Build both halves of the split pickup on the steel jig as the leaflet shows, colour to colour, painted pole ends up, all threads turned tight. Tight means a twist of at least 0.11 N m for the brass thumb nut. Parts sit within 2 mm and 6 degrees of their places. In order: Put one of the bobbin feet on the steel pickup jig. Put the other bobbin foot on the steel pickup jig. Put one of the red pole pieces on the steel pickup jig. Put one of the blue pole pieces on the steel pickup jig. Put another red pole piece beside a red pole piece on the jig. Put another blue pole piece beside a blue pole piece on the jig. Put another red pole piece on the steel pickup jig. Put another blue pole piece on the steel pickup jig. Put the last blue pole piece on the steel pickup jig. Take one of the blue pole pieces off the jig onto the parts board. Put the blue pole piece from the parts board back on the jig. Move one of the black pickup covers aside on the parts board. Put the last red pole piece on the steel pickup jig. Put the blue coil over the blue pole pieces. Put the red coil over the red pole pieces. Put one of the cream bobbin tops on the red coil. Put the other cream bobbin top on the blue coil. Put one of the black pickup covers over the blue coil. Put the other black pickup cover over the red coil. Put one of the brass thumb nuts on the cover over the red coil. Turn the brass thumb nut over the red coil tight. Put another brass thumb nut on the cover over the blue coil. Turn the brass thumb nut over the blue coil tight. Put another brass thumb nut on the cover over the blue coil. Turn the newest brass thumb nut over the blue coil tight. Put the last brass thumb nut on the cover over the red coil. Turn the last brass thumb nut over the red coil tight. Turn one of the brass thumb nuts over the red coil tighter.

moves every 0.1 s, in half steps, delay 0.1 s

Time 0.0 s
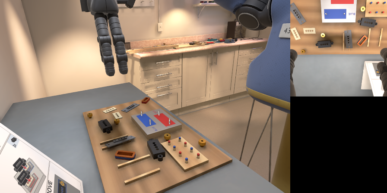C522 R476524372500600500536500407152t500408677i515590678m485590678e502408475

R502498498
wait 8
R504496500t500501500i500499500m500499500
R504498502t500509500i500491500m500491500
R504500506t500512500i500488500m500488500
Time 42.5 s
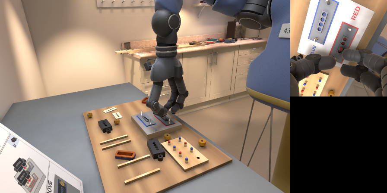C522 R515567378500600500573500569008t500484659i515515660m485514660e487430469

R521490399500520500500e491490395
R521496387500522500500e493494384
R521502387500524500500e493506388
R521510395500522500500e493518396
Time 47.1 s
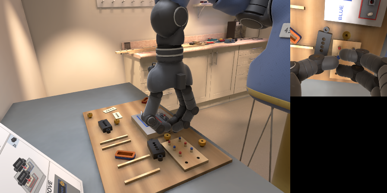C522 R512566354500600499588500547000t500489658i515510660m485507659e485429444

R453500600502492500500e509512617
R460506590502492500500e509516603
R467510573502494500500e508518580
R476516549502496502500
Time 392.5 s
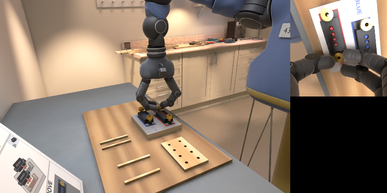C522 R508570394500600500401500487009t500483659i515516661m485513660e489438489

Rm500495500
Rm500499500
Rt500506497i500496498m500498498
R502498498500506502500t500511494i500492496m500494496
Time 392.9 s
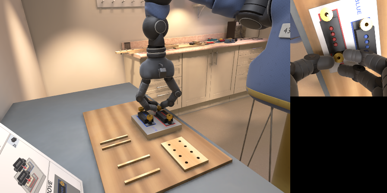C522 R508570394500600500401500488009t500482659i515516660m485509660e489438489

R504498498500538502500t500514492i500488494m500491494
R506498498500574500500m500493496
R506498498500590500500t500514492i500486494m500495498e500506504
R506498496500592500500t500514492
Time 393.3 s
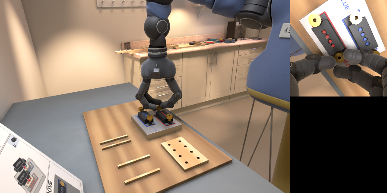C522 R509570394499600500406500533002t500484658i515517660m485501654e489439489

R504498496500592500500e498508502
R504498496500592500500t500515491i500484492m500498500e498504504
R504500496500594500500
R502500496500594500500e498506504
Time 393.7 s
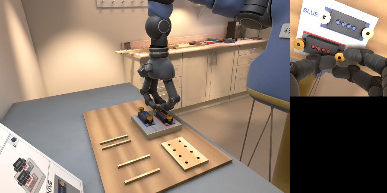C522 R510570393500600500442500581001t500484659i515517661m485499655e489439488

R502500496498594500500
R502500496500592502500e496510504
R500500496500592500500e498506500
R500500496500594500500
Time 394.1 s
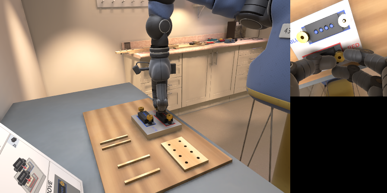C522 R510570391499600500508500600001t500485659i515517661m485499655e488440487

R500500496500594500500e498508506
R498500498498596500500
R498500498498596500500e500510508
R498500498500596500500
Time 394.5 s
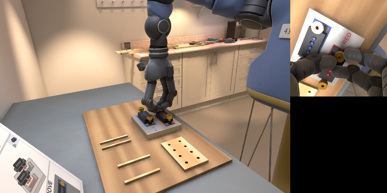C522 R509570390500600500577500563001t500485659i515517661m485499655e487440486

R498500498500596500500e498508504
R500500500500584502500
R500500500500568502500
R500500500500558500500e499508512
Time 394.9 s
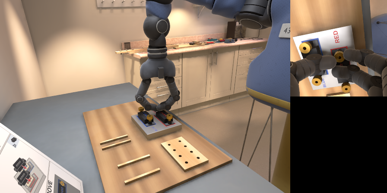C522 R508570390499600500599501512001t500485659i515517661m485499655e487441486

R502498500498556500500
R502500500500556500500
R502500500500556500500e500506508
R502500500500556500500
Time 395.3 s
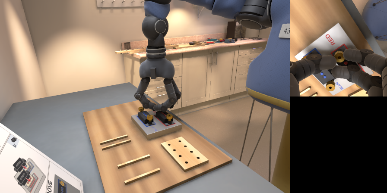C522 R508570390500600500593500464001t500485659i515517661m485499655e487441487

R502500502500554502500
R502500502500554502500
R502500500500556500500e500506510
R502500500500556500500
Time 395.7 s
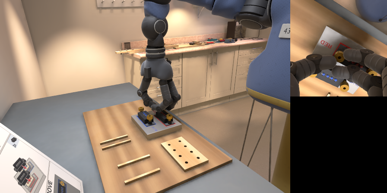C522 R507570391499600500575501434001t500485659i515517661m485499655e487442487

R502500500500556500500
R502498502500556500500e501508512
R504498502500556502500
R504500500500556502500
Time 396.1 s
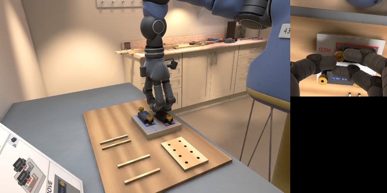C522 R507570392500600500541500409001t500485659i515517661m485499655e487443488

R504500500498556500500e501508512
R504500500498556500500
R504500500500556500500
R504500500500544500500
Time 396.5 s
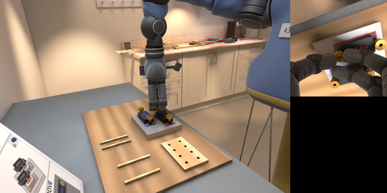C522 R507570392500600500500500400001t500485659i515517661m485499655e487443490

R504500498500528500500
R504500498500522500500e502500504
R502498498500492500500
hold
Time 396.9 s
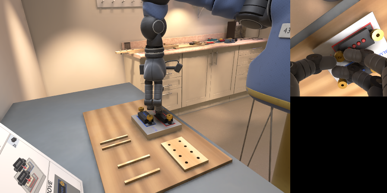C522 R507570393500600500485500401001t500485659i515517661m485499655e487443490

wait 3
Rt500507496i500491496m500499500
Rt500499500i500499500m500499500
Rt500498500i500501500m500502500
Rt500497500i500503500m500503500
Rt500496500i500505500m500505500
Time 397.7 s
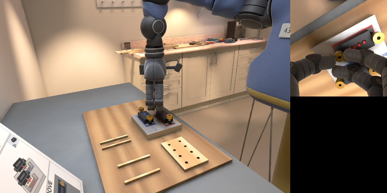C522 R507570392500600500487500401003t500483659i515518661m485500655e487444490

Rt500494500i500507500m500512502
Rt500497499i500504499m500515503
Ri500499499m500513504
Rt500501500i500496499m500508503
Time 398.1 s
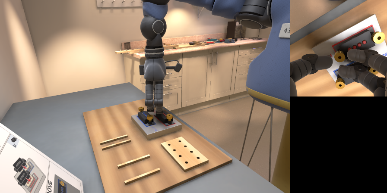C522 R507570393500600500487500401017t500478659i515524661m485513657e487444490

Rm500504502
R502494498
R502490498
R504486500i500499500m500501500
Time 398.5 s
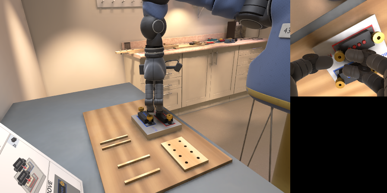C522 R507569392500600500487500401017t500479659i515520660m485518660e488443490

R504480500
R504478496500492500500t500501500i500499500
R506476490500480500500
R509478482502464500500
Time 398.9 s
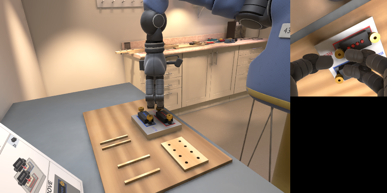C522 R507566392500600500492500400017t500480659i515519660m485519660e489442491

R513482477502448500500
R515488471500432500500e495490476
R517492469500424500500e495488472
R519494469500420500500e493492468
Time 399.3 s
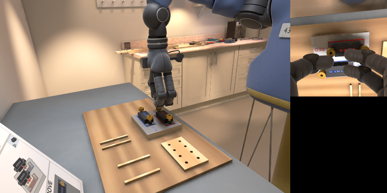C522 R509562387500600500535500406016t500480659i515519660m485519660e488438486

R520496467500418500500e494492466
R518498467500418500500
R518500467500420500500
R517502471500426500500
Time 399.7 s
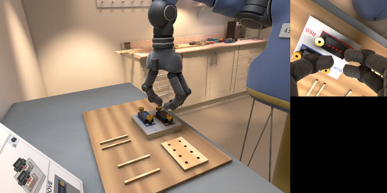C522 R513562380500600500583500445016t500480659i515519660m485519660e486435477

R515504475500436500500e493500470
R513508479500450500500e495500476
R511510484500464500500
R506510492500478500500
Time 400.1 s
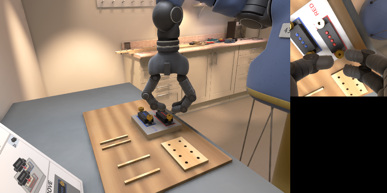C522 R516564375500600500599500487016t500480659i515519660m485519660e485435469

R502508496
R502506498
hold
R504498498500500502500
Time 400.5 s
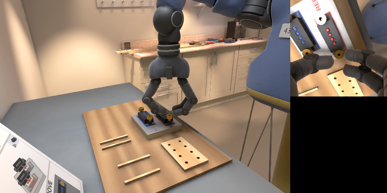C522 R516566374500600500600500493016t500480659i515519660m485519660e484436467

hold
hold
R502504500
R502510500
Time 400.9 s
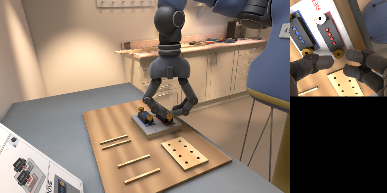C522 R516566374499600500600501493016t500480659i515519660m485519660e484436467

R502512498
R502510498
R502508498
R504504500
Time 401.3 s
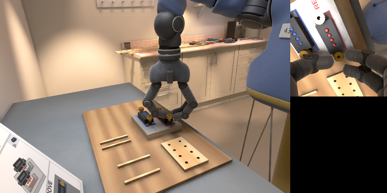C522 R516569374499600500600501493016t500480659i515519660m485519660e483438466

hold
hold
R502498498t500504500i500496500m500496500
Rt500505500i500495500m500495500
Rt500500499i500495500
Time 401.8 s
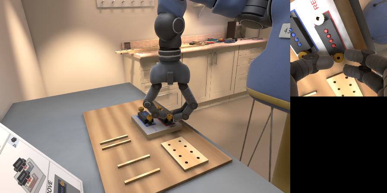C522 R516570374499600500600501493015t500481659i515518660m485518660e482439466

Rt500498499i500499500m500495500
Ri500500499m500495500
Rm500495500
Rm500495500
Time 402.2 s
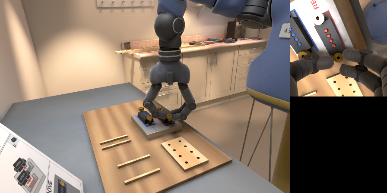C522 R516570374499600500600501493011t500480658i515516660m485512660e482439466

Rt500503499i500498499m500499499
Rt500507497i500494498m500497498
Rm500498498
Rt500506498i500494498m500497499
Rt500507497i500493497m500498499
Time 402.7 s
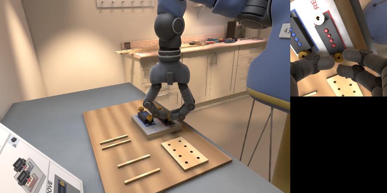C522 R516570374499600500600501493006t500482658i515516660m485507658e482439466

Ri500492497m500498499
Rt500508496i500491496m500497499
Rt500510495i500490495m500497498
R504500498500504500500t500512494i500488494m500496498
R502500500500522500500t500513493i500487494m500496498
R502500500500544500500t500514492i500486493e498508508
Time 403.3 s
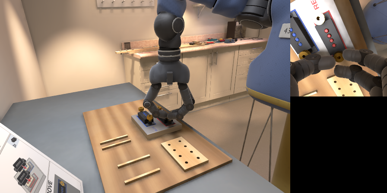C522 R516570374499600500600501492004t500483658i515516660m485503656e482439466

R502500500500554500500m500498499
R502500500500556500500e498508510
R502500500500556500500i500485492
R502500500500552500500
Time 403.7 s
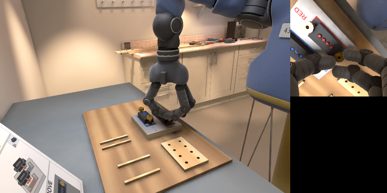C522 R515570374500600500590500457002t500484659i515516661m485500655e482440467

R502500500500534500500e500506508
hold
hold
hold
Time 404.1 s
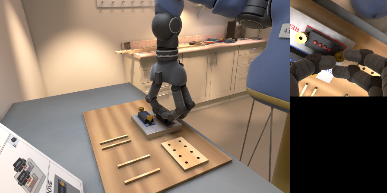C522 R515570375500600500577500436002t500484659i515516661m485500655e482440467

R502498498500500500500
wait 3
R502498498500500500500
hold
hold
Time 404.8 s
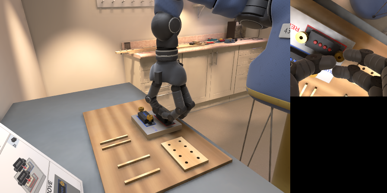C522 R515569375500600500578500437001t500484659i515517661m485500655e482440467

hold
Rt500509495i500489495
Rt500503499i500496499
Rt500499500i500501500m500501500
Rt500497500i500503500m500503500
Rt500496500i500504500m500504501
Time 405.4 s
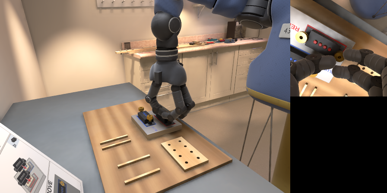C522 R515569375500600500578500437002t500484659i515517661m485500655e482440467

Rt500495500i500505500m500506501
Rt500497500m500514503
Ri500499499m500514503
Rm500511503
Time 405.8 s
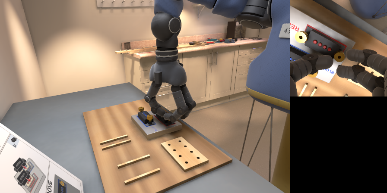C522 R515570375500600500577500437015t500479659i515522661m485510657e482440467

Rt500501500m500506502
hold
R504494500500502502500
R506490498m500501501
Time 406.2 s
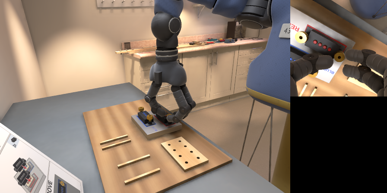C522 R515569375500600500577500436017t500480659i515520660m485518659e482440467

R506484498
R504476498t500495500i500504500m500505501
R502466498t500486501i500513499m500513500
R504452500t500487500i500513500m500513500
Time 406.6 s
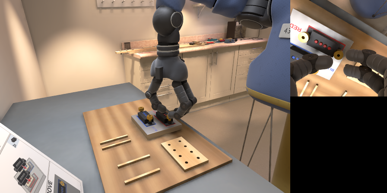C522 R515566375499600500577501436022t500477659i515522660m485521660e483438468

R508432502i500509500e525460527
R512420505t500497499e531452531
R520420509t500499500e531456533
R523434513e527464533
